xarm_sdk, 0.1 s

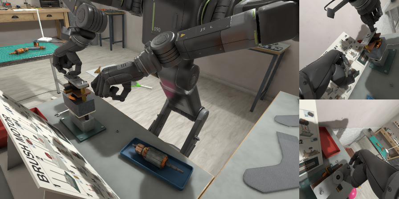R 444 -121 1020, 0 0 -100, 45 -89 0, 7, tips 18 31 106, 18 63 107, 7 43 74, -10 40 66, -22 39 60. L 438 102 1018, 25 -18 -95, -78 55 -31, 10, tips 17 -29 106, 18 -65 108, 6 -43 74, -10 -40 66, -21 -39 59. Base. Camera 694 490 1303, -64 -56 -52, -69 72 6
right.set_servo_cartesian([444.0, -121.2, 1020.0, -180.0, -0.1, 26.9])
right.set_gripper_position(64)
right.move_thumb(17.7, 30.8, 106.4)
right.move_index(18.0, 62.6, 107.5)
right.move_middle(6.6, 43.5, 74.0)
right.move_ring(-9.7, 40.0, 66.0)
right.move_little(-21.6, 39.0, 59.6)
left.set_servo_cartesian([438.1, 101.8, 1017.9, -162.0, 0.0, -125.4])
left.set_gripper_position(87)
left.move_thumb(17.3, -28.9, 106.1)
left.move_index(17.5, -64.6, 107.8)
left.move_middle(6.3, -43.0, 73.7)
left.move_ring(-9.6, -40.4, 65.9)
left.move_little(-21.0, -39.5, 59.2)
base.move(0.0, 0.0, 0.0)

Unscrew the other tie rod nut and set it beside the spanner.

right.set_servo_cartesian([442.2, -119.4, 1021.2, -180.1, -0.1, -1.1])
right.set_gripper_position(65)
right.move_thumb(17.0, 31.2, 106.3)
right.move_index(18.0, 63.1, 108.3)
right.move_middle(6.6, 44.3, 73.4)
right.move_ring(-9.7, 39.9, 65.7)
right.move_little(-20.6, 38.9, 59.3)
left.set_servo_cartesian([437.9, 102.1, 1018.2, -161.9, -0.1, -125.4])
left.set_gripper_position(91)
left.move_thumb(17.3, -28.2, 106.0)
left.move_index(17.3, -64.5, 107.8)
left.move_middle(6.3, -43.1, 73.9)
left.move_ring(-9.7, -40.5, 65.6)
left.move_little(-20.7, -39.4, 59.2)
base.move(0.1, 0.1, 0.0)
